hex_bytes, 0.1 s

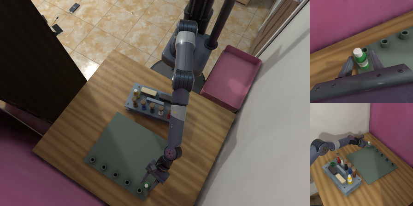R -31 1058 -49, -56 51 -65, -76 -1 65, 46. Base. Camera 1116, 1 94 34, 100 -1 0

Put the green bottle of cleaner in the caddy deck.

800800800800800800959800800800
